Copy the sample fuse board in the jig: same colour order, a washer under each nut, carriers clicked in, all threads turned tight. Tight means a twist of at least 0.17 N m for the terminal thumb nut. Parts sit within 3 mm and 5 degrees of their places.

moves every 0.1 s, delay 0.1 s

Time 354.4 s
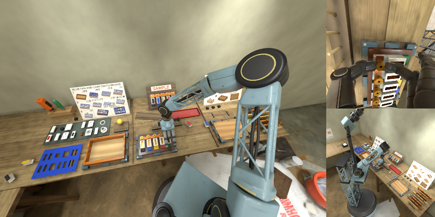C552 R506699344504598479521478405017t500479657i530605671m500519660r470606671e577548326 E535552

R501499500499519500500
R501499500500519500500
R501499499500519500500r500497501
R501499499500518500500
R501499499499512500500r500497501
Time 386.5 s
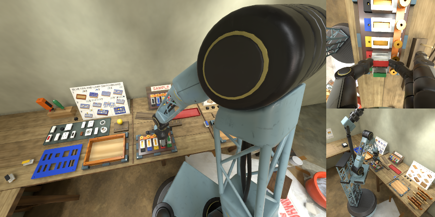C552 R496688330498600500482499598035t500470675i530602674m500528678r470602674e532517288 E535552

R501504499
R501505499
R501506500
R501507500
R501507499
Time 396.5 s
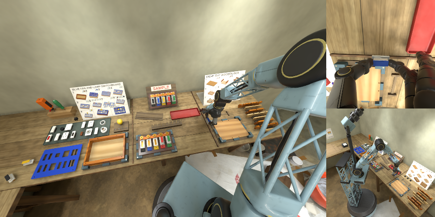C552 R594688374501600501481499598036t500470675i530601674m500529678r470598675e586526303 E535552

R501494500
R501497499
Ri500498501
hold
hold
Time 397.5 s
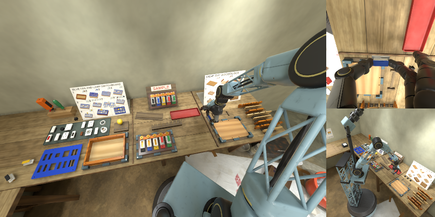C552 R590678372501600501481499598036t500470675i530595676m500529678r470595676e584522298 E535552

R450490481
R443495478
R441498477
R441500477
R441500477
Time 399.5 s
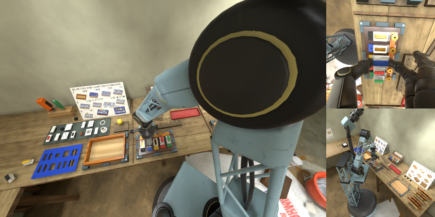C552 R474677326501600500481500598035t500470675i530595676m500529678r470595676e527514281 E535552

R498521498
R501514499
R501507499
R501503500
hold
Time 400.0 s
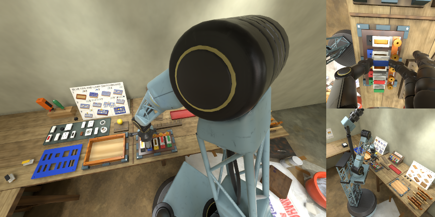C552 R472686326500600500481500598035t500470675i530595676m500529678r470595676e521519286 E535552

hold
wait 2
R501501499
R501503498500500501500
R501504498
R501505498500500501500
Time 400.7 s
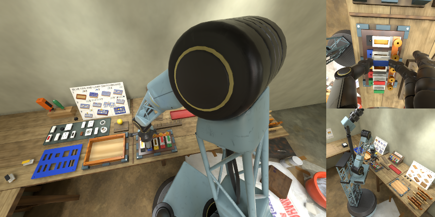C552 R472686325500600500481500598035t500470675i530595676m500529678r470595676e521519286 E535552

R500505499
R500505500
R501504500
R501505499
R501505499
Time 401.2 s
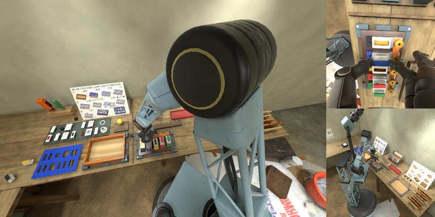C552 R472689325499600500481500598035t500470675i530595676m500529678r470595676e520520288 E535552

R501506499
R501507499
R501507499
R502508499
R502509499
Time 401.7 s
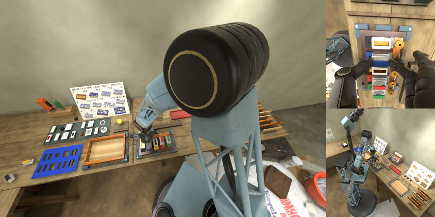C552 R472691325499600501481499598035t500471675i530595676m500529677r470595676e518522289 E535552

R501510499
R501510499
R501511499
R500500500500500500500
hold
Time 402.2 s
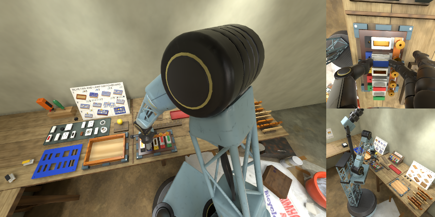C552 R472692326498600501481498598035t500470675i530595676m500529677r470595676e517522289 E535552

R500501500499500500500
hold
hold
hold
R501500500500500500500
hold
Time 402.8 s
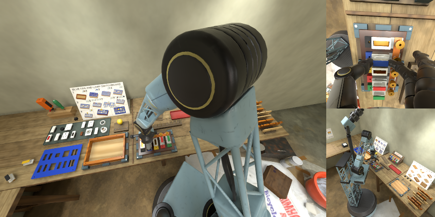C552 R472691325498600501481498598035t500470675i530595676m500528677r470595676e518521288 E535552

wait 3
Rt500515496m500477492
Rt500501500m500498500
Rt500499500m500501500
hold
Rt500500499
Rt500500499m500501500
Rt500498500m500503500
Rt500497500
hold
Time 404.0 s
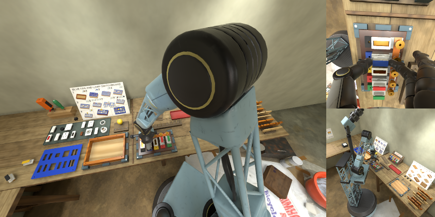C552 R472691325498600501481498598043t500465675i530595676m500532677r470595676e518522288 E535552

Rt500499500
R501497499t500501500m500502500
R501489499499501500500t500501500m500503500
R501482499i500508496r500508496
R501479499t500499500i500517491r500517491
R500481499500499499500t500499501i500517490r500517490
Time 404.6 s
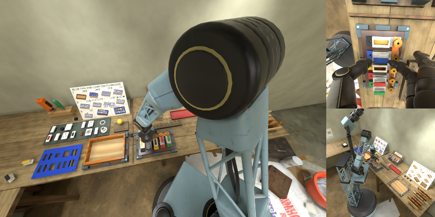C552 R472685325499600501482499598046t500465675i530603673m500534678r470603672e522518285 E535552

R500487500t500498501i500516489r500516489
R500494500i500514489r500514490
Ri500511492
R501500499i500507495r500506495
Rr500502498
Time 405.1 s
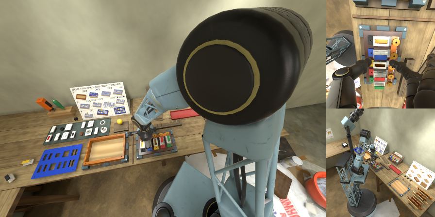C552 R472681325499600501481499598048t500463676i530623658m500535678r470623659e523517283 E535552

Ri500501499r500502498
Rr500504496
hold
R501497500r500504496
R501490500r500503497
R501485500
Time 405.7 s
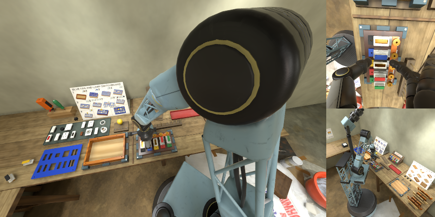C552 R472680325500600501481499598048t500463676i530623659m500535678r470622660e524516282 E535552

R501484499
R501486499
R501491500r500503497
R501496500
hold
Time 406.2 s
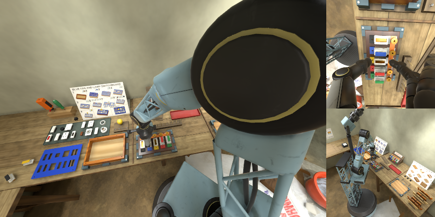C552 R472674325499600501482499598048t500463676i530623659m500535678r470620661e527513278 E535552

Rr500503497
R501499499
Rr500503497
Rr500503497 B500500498
Rr500506494 B500500491
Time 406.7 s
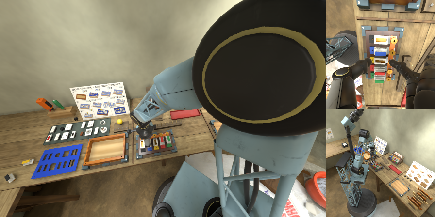C552 R472673325500600501481499598048t500463676i530623659m500535678r470618663e527513278 E535552

Rr500507494 B500500480
B500500469
R502500500r500504497 B500500459
Rr500502498 B500500449
R502500500500501500500 B500500441
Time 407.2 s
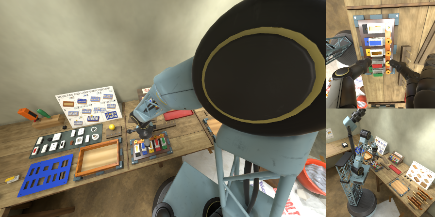C552 R472673325500600501481499598048t500463676i530623659m500535678r470623658e526513278 E535552

B500500435
Rr500501499 B500500430
R502500500 B500500426
B500500425
B500500425
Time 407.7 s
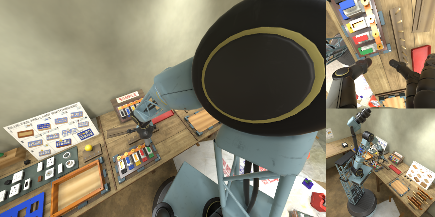C552 R473673326500600501482499598048t500463676i530623659m500535678r470624657e526513278 E535552

B500500426
R499503505499500500500 B500500430
R500501501 B500500437
B500500444
B500500451
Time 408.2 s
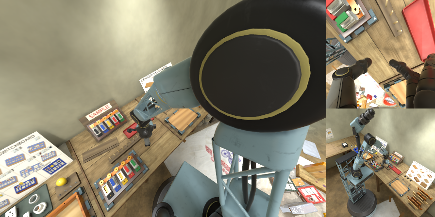C552 R472673327500600500482500598048t500463676i530623659m500535678r470624657e526514281 E535552

B500500461
B500500472
R500500500 B500500483
R499501500 B500500493
B495500499
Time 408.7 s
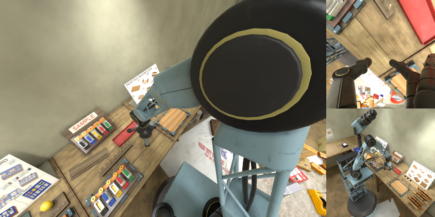C552 R471673327500600500482500598048t500463676i530623659m500535678r470624657e526514281 E535552

B486500500
R500500499 B475500500
B466500501
B458500501
B451500501
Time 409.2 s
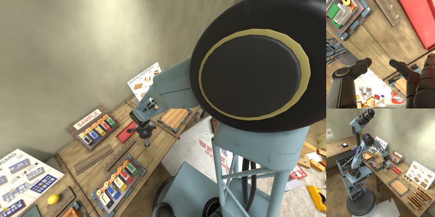C552 R471674326500600500482500598048t500463676i530623659m500535678r470624657e526514281 E535552

B444500500
B438500500
B434500500
B431500500
B430500500
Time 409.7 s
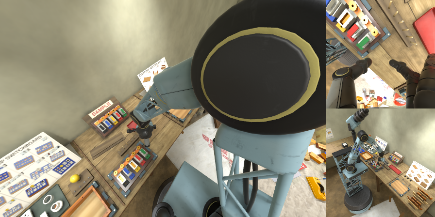C552 R471673326499600500482500598048t500463676i530623659m500535678r470624657e528513283 E535552

B430500500
B432500501
B435500500
B440500500
B445500500
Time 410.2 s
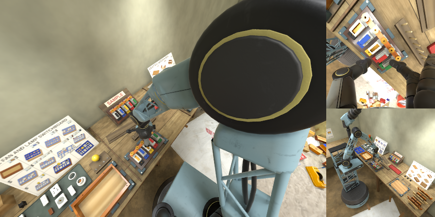C552 R471674326500600500482500598048t500463676i530623659m500535678r470624657e526514280 E535552

B452500500
B460500500
B468500500
B477500500
B487500500
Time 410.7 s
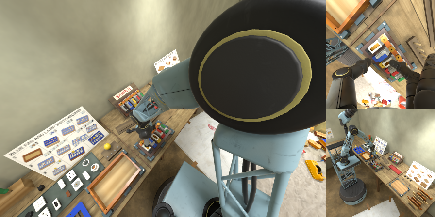C552 R471674326500600500482500598048t500463676i530623659m500535678r470624657e526514280 E535552

B496500502
B500500507
B501500515
B501500525
R499500499500499500500 B501500534
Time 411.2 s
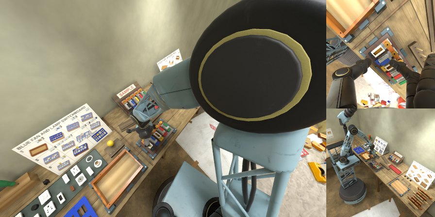C552 R471674326500600500482500598048t500463676i530623659m500535678r470624657e525514280 E535552

B500500541
B500500548
B500500555
B500500562
R499499499 B500500567
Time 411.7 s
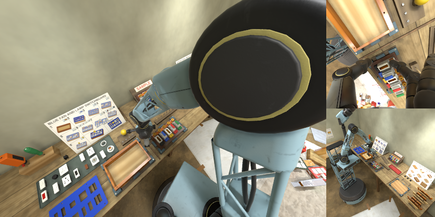C552 R471674326500600500481500598048t500463676i530623659m500535678r470624657e527514280 E535552

B500500571
B500500575
B500500577
B500500578
B500500578
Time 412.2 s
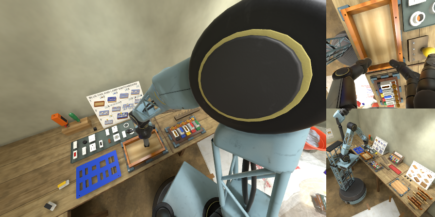C552 R471673326500600500481500598048t500463676i530623659m500535678r470624657e527514280 E535552

B500500578
B500500576
B500500573
B500500570
B500500565
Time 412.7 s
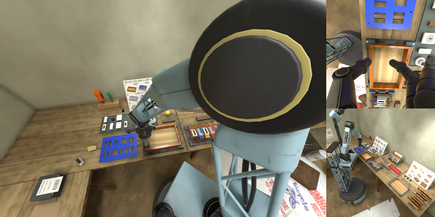C552 R471673326500600500481500598048t500463676i530623659m500535678r470624657e525514280 E535552

B500500559
R501500500 B500500552
B500500545
B500500538
R501500500 B500500530
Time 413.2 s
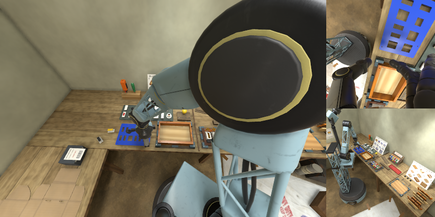C552 R471674326500600500481500598048t500463676i530623659m500535678r470624657e525514280 E535552

B500500521
R501500501 B500500512
R501500501
hold
hold
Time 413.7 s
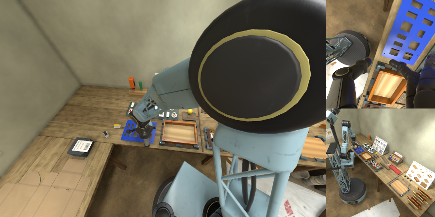C552 R471674326500600500481500598048t500463676i530623659m500535678r470624657e525514280 E535552

R491501502500499500500t500498500m500501501 B500500500
R480502504500497500500t500497500m500503501
R463504509500494500500
R449506512500491500500m500502500
R440508513500490500500
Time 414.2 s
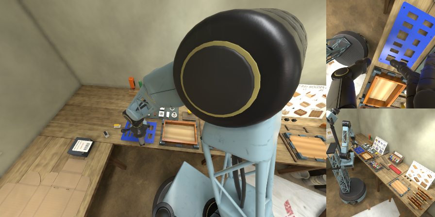C552 R456675329500600500473500596053t500461676i530623659m500537678r470624657e517519285 E535552

R437508514500490500500
R437507514501490500500
R437508514501490501500
R436508514501489501500
R437508515501489501500
